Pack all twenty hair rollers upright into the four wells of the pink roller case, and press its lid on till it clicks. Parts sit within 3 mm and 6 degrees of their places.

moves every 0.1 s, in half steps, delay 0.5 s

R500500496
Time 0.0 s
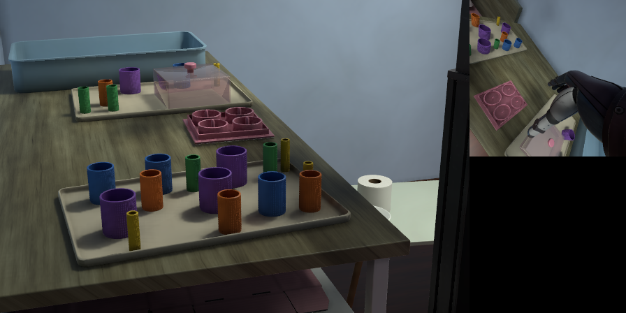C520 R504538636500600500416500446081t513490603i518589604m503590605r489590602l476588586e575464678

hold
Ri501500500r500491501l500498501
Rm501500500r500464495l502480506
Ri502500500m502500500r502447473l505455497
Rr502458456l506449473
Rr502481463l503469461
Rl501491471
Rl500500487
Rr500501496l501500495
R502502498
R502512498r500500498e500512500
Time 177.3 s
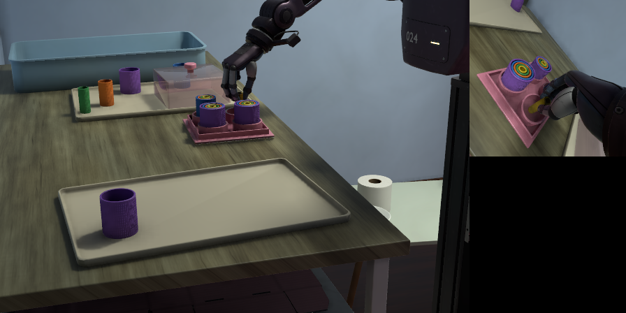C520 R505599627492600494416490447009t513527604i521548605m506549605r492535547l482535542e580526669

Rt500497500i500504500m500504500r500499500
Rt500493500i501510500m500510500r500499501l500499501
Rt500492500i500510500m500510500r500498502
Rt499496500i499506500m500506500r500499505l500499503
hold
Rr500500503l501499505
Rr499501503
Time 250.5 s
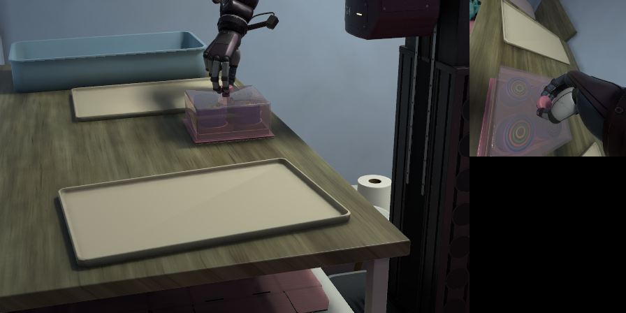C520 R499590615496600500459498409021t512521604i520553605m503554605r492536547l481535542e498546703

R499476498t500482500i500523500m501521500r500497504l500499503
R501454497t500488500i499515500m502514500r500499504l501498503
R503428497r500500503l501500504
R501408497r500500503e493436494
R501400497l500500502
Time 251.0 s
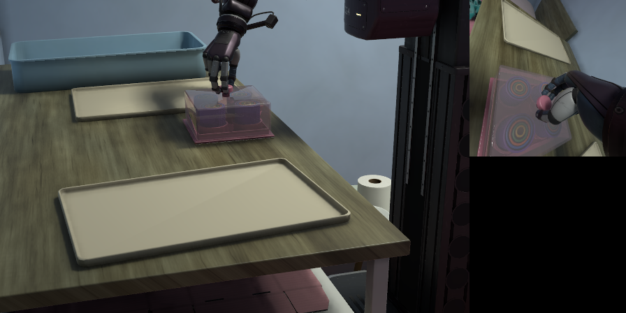C520 R499590616497600501459499409039t512512604i521563605m503565606r492536548l481534543e498545704

R501404497r500500502l500500502
R501422497e501436497
R501442497r500500501e504440498
R501468497e503462503
Re501490502
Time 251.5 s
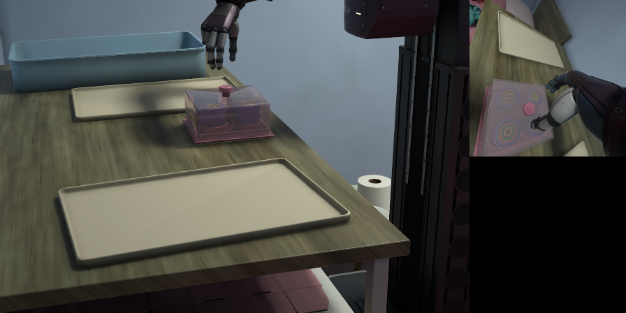C520 R498573616497600501459499409066t512500604i520578605m505578606r492534553l482533548e497536703

hold
R502500499
hold
hold
hold
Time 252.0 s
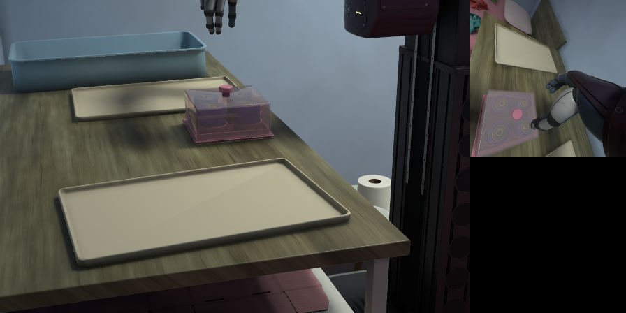C520 R498558615497600501459499409066t512500604i520578605m505578606r492534555l482533550e497521703

hold
hold
hold
hold
hold
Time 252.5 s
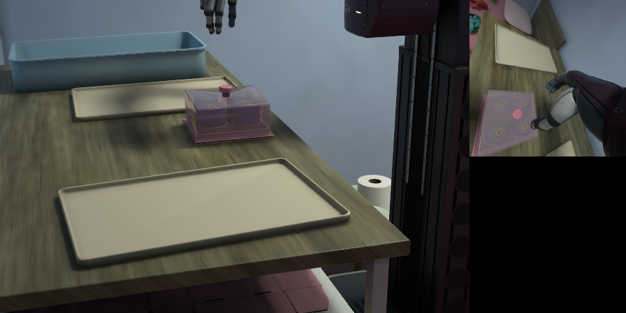C520 R498558615497600501459499409066t512500604i520578605m505578606r492534555l482533550e497522703

hold
hold
hold
hold
hold
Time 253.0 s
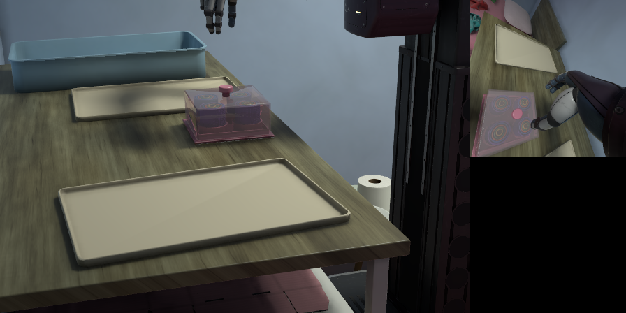C520 R498558615497600501459499409066t512500604i520578605m505578606r492534555l482533550e497522703

done
